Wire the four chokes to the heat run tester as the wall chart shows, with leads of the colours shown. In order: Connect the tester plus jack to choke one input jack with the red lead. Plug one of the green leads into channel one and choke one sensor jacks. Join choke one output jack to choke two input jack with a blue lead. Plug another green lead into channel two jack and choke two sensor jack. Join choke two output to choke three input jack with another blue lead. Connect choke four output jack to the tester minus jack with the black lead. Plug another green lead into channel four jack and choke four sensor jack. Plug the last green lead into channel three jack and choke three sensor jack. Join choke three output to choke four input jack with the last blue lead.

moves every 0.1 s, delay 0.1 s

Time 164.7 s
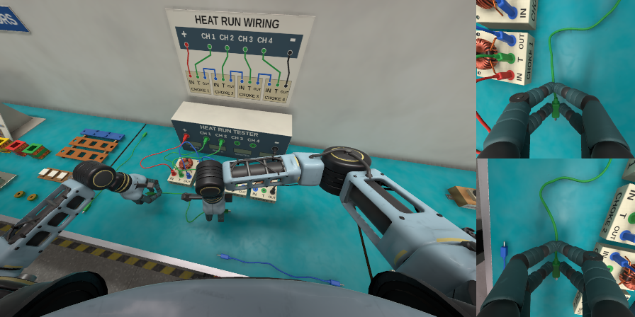C552 R484633298497600500491500600000t519497629i519505631m481511631r481490631e563574301 L427639316529592528499530405000t518503630i519494632m481490631r481511631e389590226 E500553

R530480508500478496500 L553495500527488473500
R537480510500477495500 L551495497528487474500
R543479513500476495500 L552494493528486475500
R546477516499475496500 L557494490527485474500
R547476520499474498500 L563492487524485474500
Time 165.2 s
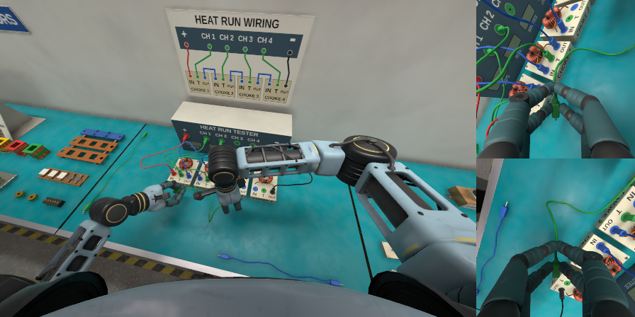C552 R496625302503600500463501593000t519497629i519505631m481511631r481490631e571568302 L448637317549562561527556422000t518503630i519494632m481490631r481511631e403598208 E500553

R545475525500473499500 L570492486520485472500
R541477528501474501500 L575491485514487472500
R534479531501475502500 L577492485507489471500
R527482534501477503500 L578493485502493470500
R520484537501477503500 L579495485498497470500
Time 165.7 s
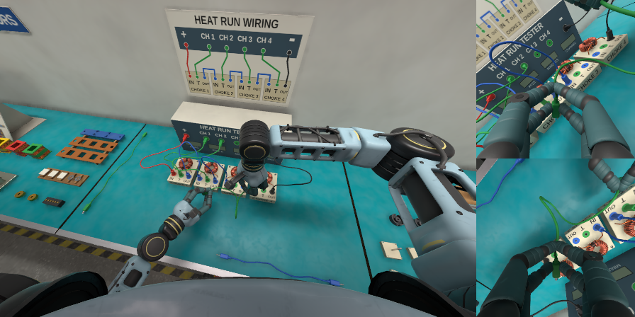C552 R514615314502600502429500570000t519497629i519505630m481511631r481490631e589560299 L479632312550521584566553447000t518503630i519494632m481490631r481511631e421603198 E500553

R514488542502477503500e507489498 L579499487494500469500
R508493548502476503500e498492502 L578501490492503469500
R501501554501475502500e486496507 L574504500492506468500
R494510558500474500500e474500511 L566505511494508470500
R487522557499475498500 L550507521495507477500
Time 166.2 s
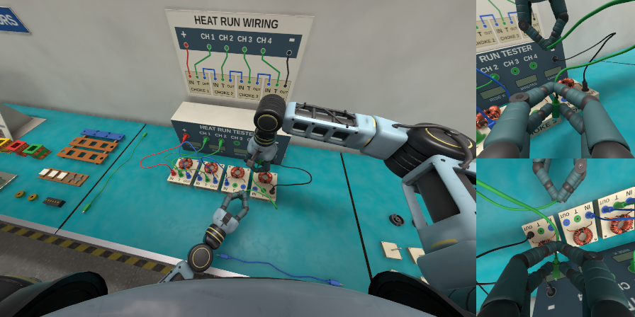C552 R518612331497600502411496545000t519497629i519505630m481511631r481490631e589558299 L508632309555506583581519445000t518503630i519494632m481490631r481511631e424611212 E500553

R483531551498478497500 L536508527496505486500
R487533537499485497500 L527508527497502493500
R494529523501492498500 L522507523497501497500
R499520511 L515504515
hold
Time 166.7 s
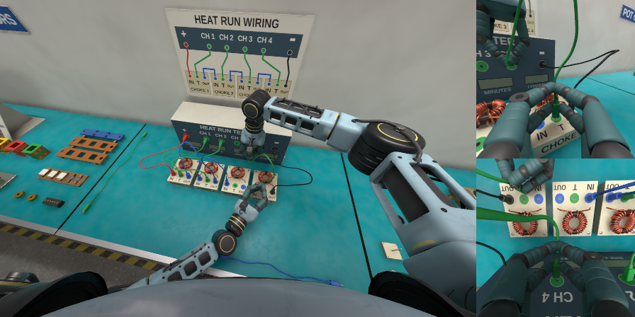C552 R514623351500600499402500519000t519497629i519505630m481511631r481490631e573561303 L525635319559498580580497440000t518503630i519494632m481490631r481511631e432617232 E500553

hold
hold
hold
hold
hold
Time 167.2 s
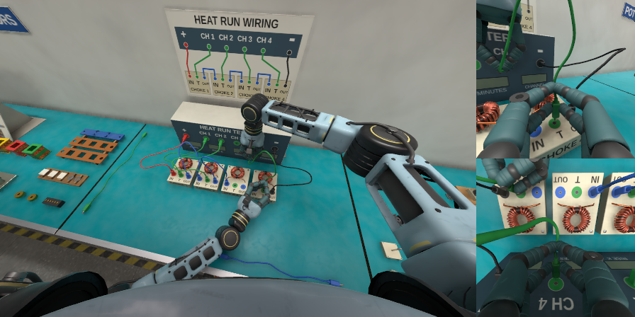C552 R514625352500600500402500519000t519497629i519505630m481511631r481490631e573562303 L526635321560498580580497440000t518503630i519494632m481490631r481511631e433617233 E500553

hold
R499499498 L499500499
hold
hold
R499499499
L500500499
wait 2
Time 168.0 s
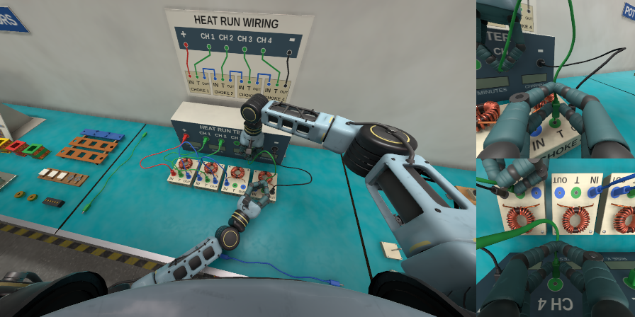C552 R514625351500600500402500519000t519497629i519506631m481511631r481490631e573562303 L525635321560498580580497440000t518503630i519494632m481490631r481511631e432617233 E500553

R501500500 L500500499
R502499502499500500500 L500502500500500501500
R503499504 L500503501
R502499506 L500505501
R502500506 L500506500
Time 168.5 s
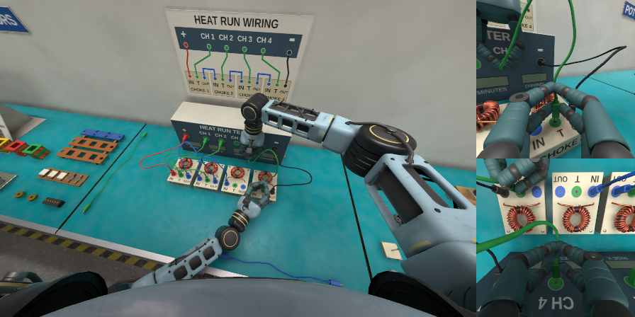C552 R514625352500600499402500519000t519497629i519506631m481511631r481490631e572562303 L525636321560499580580497440000t518503630i519494632m481490631r481511631e432617233 E500553

R502500506 L500507500
R502500506 L500507500
R502500507 L500508500
R502501509 L501509500
R502501510 L501510500
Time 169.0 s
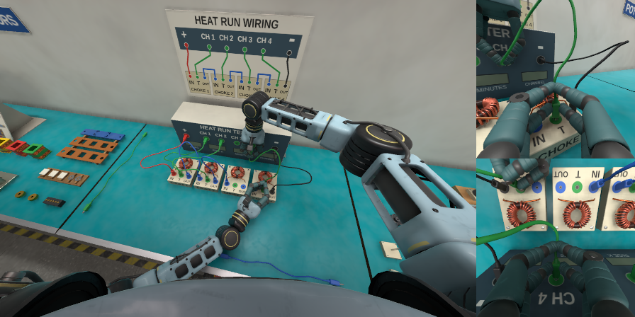C552 R515625355500600499402500519000t519497629i519506631m481511631r481490631e570562304 L526638322560498580580497440000t518503630i519494632m481490631r481511631e433618236 E500553

R503501511 L501512501
R504501512 L501513501
R504501512 L501511502
L501510501499501501500
hold
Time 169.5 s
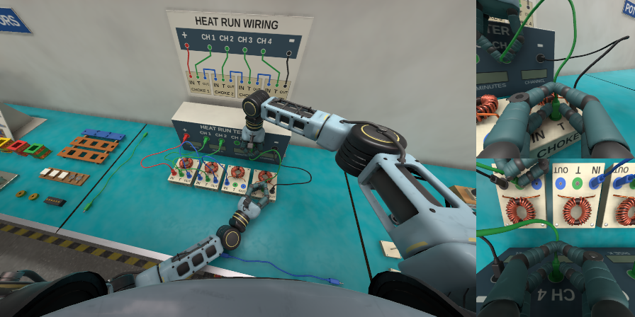C552 R515625358500600499402500519000t519497629i519506631m481511631r481490631e569562305 L526640323560497580580498440000t519503630i519494632m481490631r481511631e433618239 E500553

hold
hold
R501500504t500532474i500455451m500451452r500549450 L500504500t500466471i500548446m500548451r500451450
R500499500t500520486i500466472m500462472r500538471 L499500498t500478484i500537468m500538471r500461470
R500498499t500498498i500494494m500489494r500511493 L499500498t500500497i500509492m500512493r500487493
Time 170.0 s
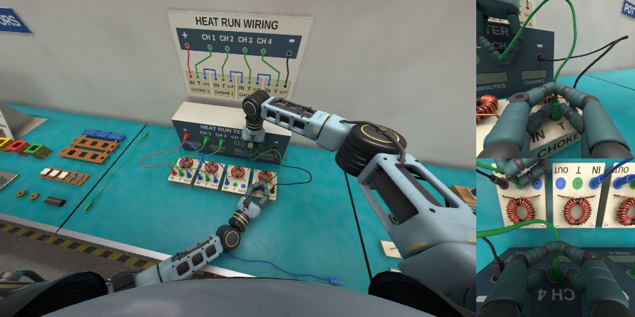C552 R515625358500600499402500519000t519497629i519506631m481511631r481490631e569562305 L526640323560497580580498440000t518503630i519494632m481490631r481511631e433618240 E500553

Rt500484502i500513500m500507500r500491500 L499500498t500514501i500489499m500494500r500506499
Rt499483502i500516501m500509500r500490500 Lt500515501i500486500m500492500r500507499
R500496499t500484502m500510500r500490500 L498500496t500515502i500486501m500492500r500507500
R500488498t500494501i500507501m500506501r500495500 L493496490t500506501i500493501m500495500
R499478498t500500501m500501500r500499500 L488493482t500500501i500498500m500499500r500501500
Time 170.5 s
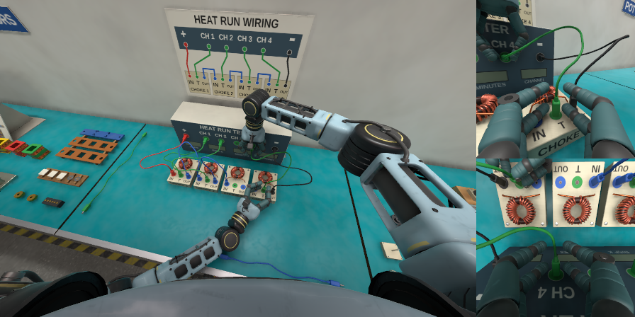C552 R515624356500600499402500519025t519478631i519519631m481520631r481480631e570562303 L525639320560499580580498440022t518520631i519482631m481482631r481518631e432617236 E500553

R499468498t500502500 L483487473501505499500t500498500
R499461498m500499500e502481502 L481483466501512499500i500501500r500499500
R499458497e502478502 L482483462499523500500
R501457497 L483487463496531503500t500501499i500499500m500498500r500501500
R508461495499505500500 L483496469490534510500t500502500
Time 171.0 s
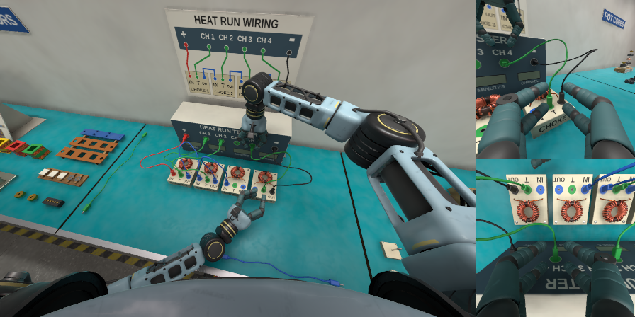C552 R515610356500600500402500519024t519480631i519520631m481520631r481480631e571556304 L519634309572499569569498428021t518518631i519482631m481482631r481519631e418614233 E500553

R517465494499510501500 L484505477486533517500
R528474494499515501500 L486509485484530523500
R537482494500517500500 L489508491483527526500
R544491495500519500500 L491503496482525529500e493486533
R547496495499520500500 L492498499482523531500
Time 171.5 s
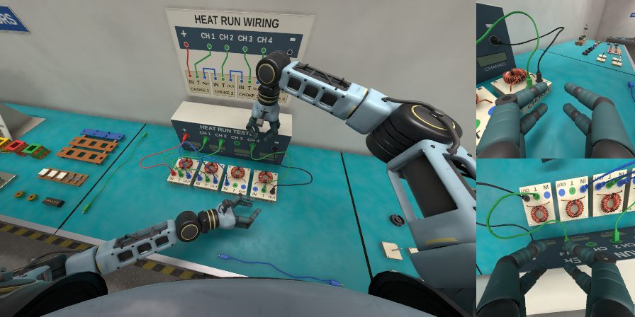C552 R524598354499600499406500535024t519480631i519520631m481520631r481480631e579550303 L514636300590531530534493406024t518520631i519481631m481480631r481520631e399602247 E500553

R550500496499521500500 L491492501481519533500
R551501496499522499500 L489486501481515534500
R551501495499521499500e533498483 L487482500482509536500
R550500493500521499500 L485481499484504538500
R547499492500520499500 L485482498487497540500
